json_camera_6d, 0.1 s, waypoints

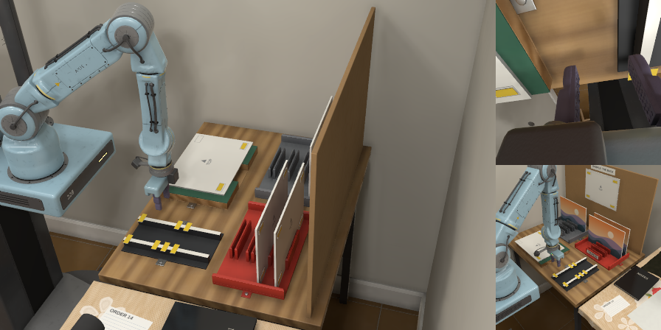R -237 87 1763, 4 80 60, -31 58 -75, 44. Base. Camera 1181, -4 -80 -60
{"arm": {"position": [-0.237, 0.087, 1.763], "rotation": [0.950, 0.156, -0.270, -0.309, 0.579, -0.754], "gripper": 0.044}, "base": [0.000, 0.000, 0.000]}

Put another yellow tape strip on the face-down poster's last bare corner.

{"arm": {"position": [-0.238, 0.132, 1.703], "rotation": [0.951, 0.157, -0.266, -0.306, 0.586, -0.751], "gripper": 0.044}, "base": [0.000, 0.000, 0.000]}
